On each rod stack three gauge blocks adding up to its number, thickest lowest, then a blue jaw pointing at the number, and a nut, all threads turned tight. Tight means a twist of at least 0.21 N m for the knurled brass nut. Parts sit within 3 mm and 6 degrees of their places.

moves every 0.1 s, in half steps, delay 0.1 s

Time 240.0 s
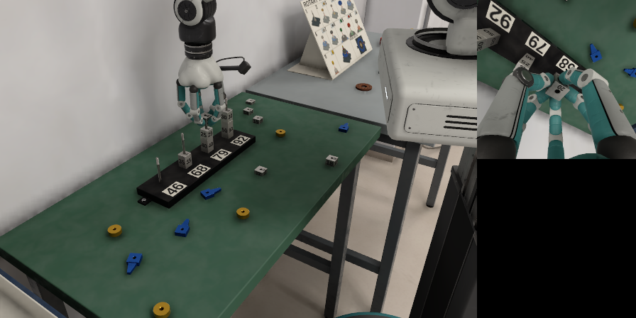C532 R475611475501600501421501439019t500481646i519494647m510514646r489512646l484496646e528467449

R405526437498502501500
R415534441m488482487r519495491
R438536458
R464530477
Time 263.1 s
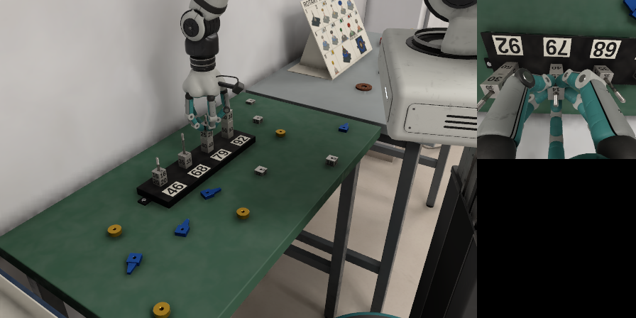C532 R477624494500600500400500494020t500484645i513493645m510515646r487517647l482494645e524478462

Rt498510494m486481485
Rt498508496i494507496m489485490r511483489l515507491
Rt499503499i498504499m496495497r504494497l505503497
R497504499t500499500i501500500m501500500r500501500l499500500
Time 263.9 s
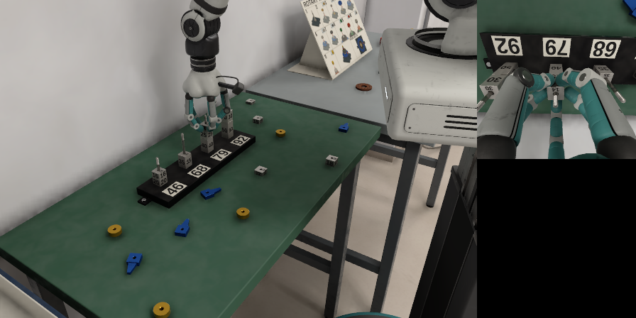C532 R477625494500600500400500495025t500482646i515492645m511516647r486518647l480494646e524478462

R497482499t500491500i509499500m505506499r496505499l493498500
R499458496t500491500i512498501m506507500r495507500l491497501
R511436490i510499501r497504500l493498501
R529434479m503503500r500501500l497499500
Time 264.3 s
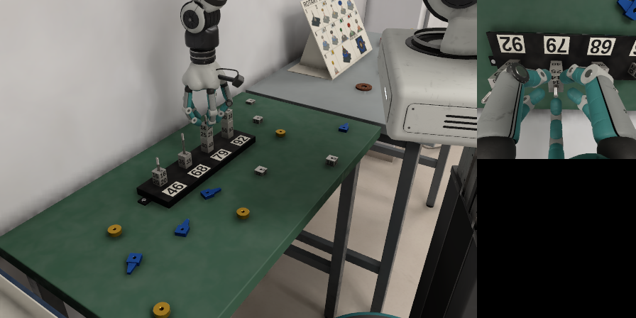C532 R478618494500600500400500495039t500473646i523491646m515522646r482523646l474492646e526475461

R558474460i502500501m501501500l501500500
R582526445499502498500l501500500
R589564440
R583578442
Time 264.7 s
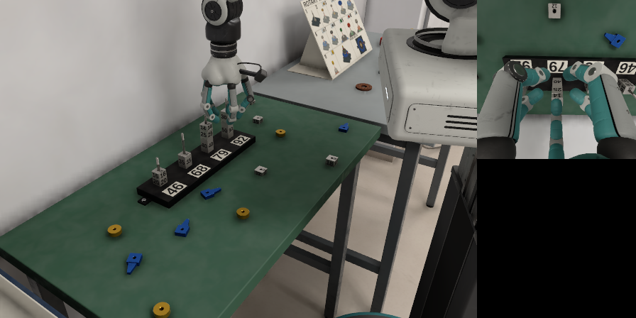C532 R492616485500600500400500496041t500472646i527491647m517523646r483523646l473491646e534465457

R578584446500502500500
R572580451
R549568465
R523552481497500499500
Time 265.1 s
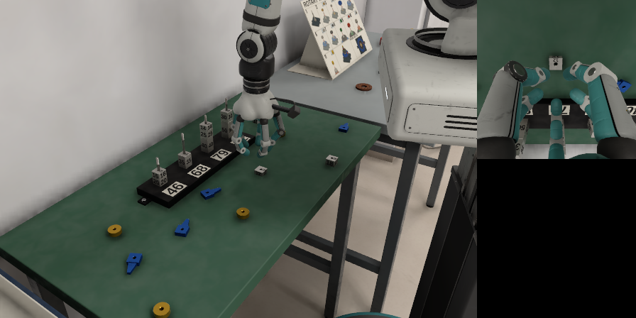C532 R509633475499600500400499497041t500472646i527491647m517523646r483523646l473491646e529471459

R506530494
hold
R497500499502500499500
hold
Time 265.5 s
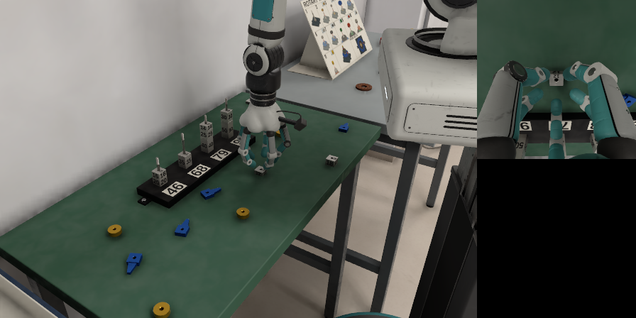C532 R511638474499600499400499497041t500472646i527491647m517523646r483523646l473491646e526476462

hold
R495514498
R493526498
R493532498
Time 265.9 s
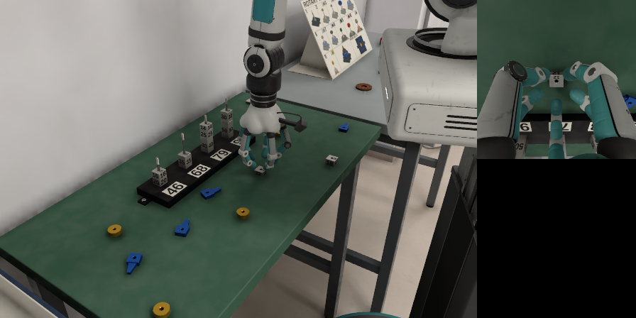C532 R512639474499600499400499497041t500472646i527491647m517523646r483523646l473491646e525476462

R494532500500500500500
R494526500
R494516500
hold
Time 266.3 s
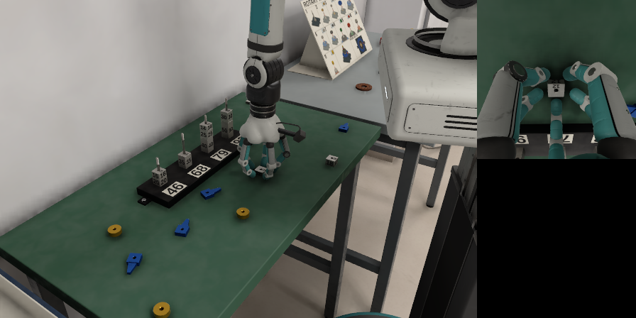C532 R511645474499600498400499497041t500472646i527491647m517523646r483523646l473491646e522482465

hold
Ri498501500m499499500r501499500
Rt500504500i495502500m497496500r503496500l504501500
hold
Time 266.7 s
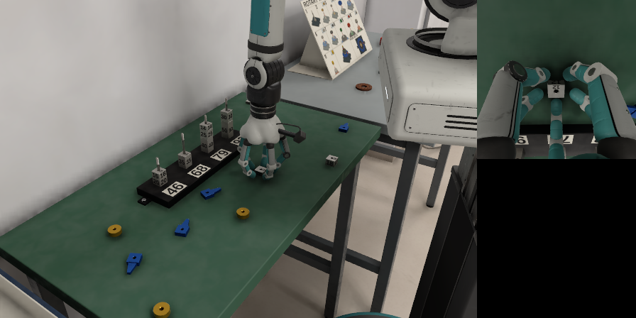C532 R511645474499600499400499497040t500472646i527491647m517523646r483523646l473491646e522483465

Ri495502500m497496500r503496500
Rt500504500i495502500m497496500r503496500l504501500
Rt500504501i495502500m497496500r503496500l504501501
Ri495502500m497496500r503496500
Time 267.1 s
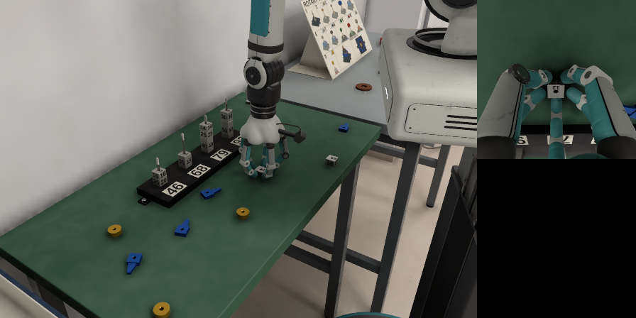C532 R511645473499600498400499497030t500477646i521493647m513518647r487518647l477492646e522483465

Rt500504500i495502500m497496500r503496500l504501500
R492504501t500505500i499500500m497496500r500500499l505502500
Rt500501500m497495500l505502500
Rt500503498i494502497m497496497r504495497l504501498
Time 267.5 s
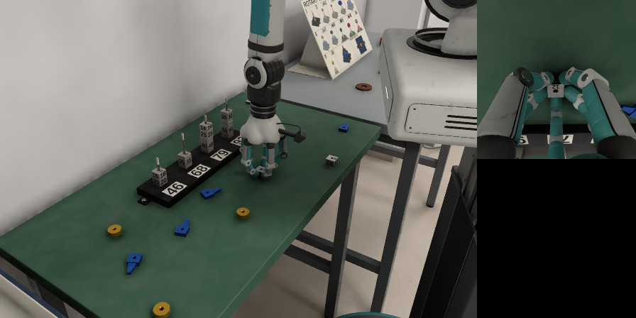C532 R511645474499600499400499497024t500480647i519494647m511515647r487517647l480494647e522482465

Rt500508495i486505492m492490492r509487493l512503493
Rt500514492i479507488m488484487r513482489l518506489
Rt500515492i479508487m487483487r514481488l520507488
R492500501
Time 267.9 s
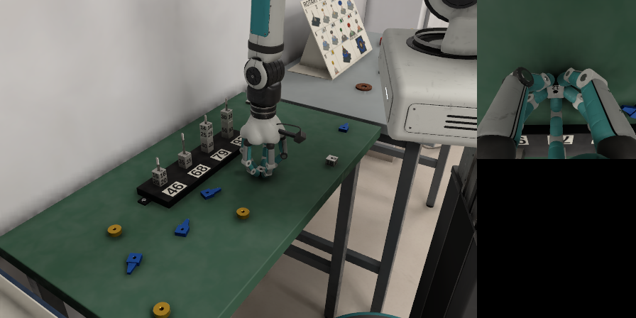C532 R511646474499600499400499497020t500482646i515493646m510513646r488516646l482494646e522483465

R494486500i483510489r513482488
R492468503t500513493
R486444520
R476426539503500497500
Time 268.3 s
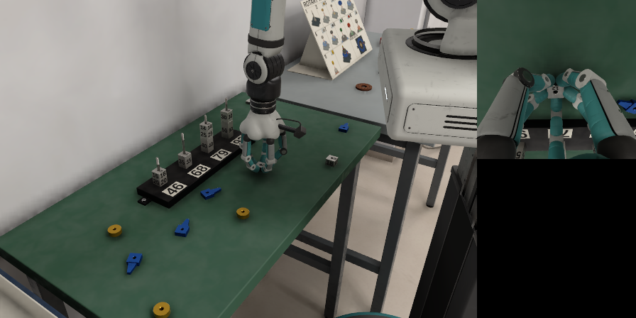C532 R511641474499600499400499497020t500483645i515493645m510513646r488516647l482494646e524480464

R468420552i484511489m486484487
R463420562
R462422565
R461424567i485512490r513481487l520507488
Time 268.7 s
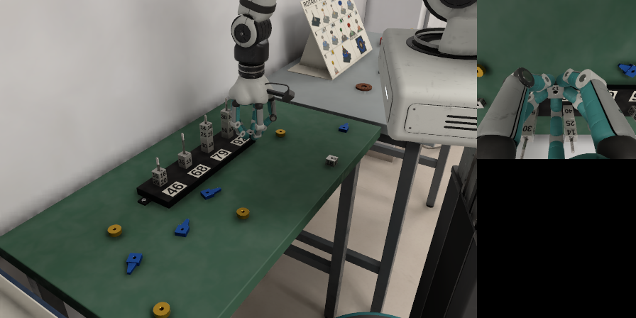C532 R504623487500600500400500497020t500483645i515493645m510513646r488516647l482494646e533468461

R457428571502502499500
R457436575
R454456578
R456480578
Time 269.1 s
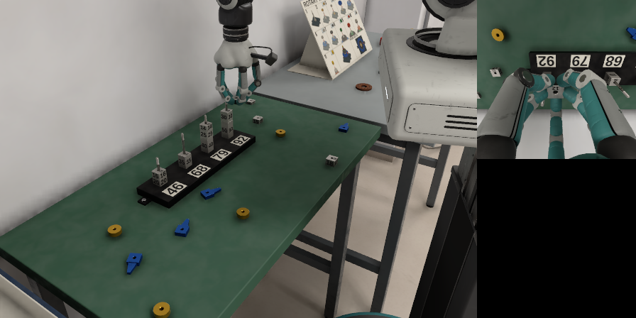C532 R496608502500600500400500498020t500483645i515494646m510514646r488516647l482494646e540463461

R467502556
R479516531500500500500
R489514510i486513490
hold
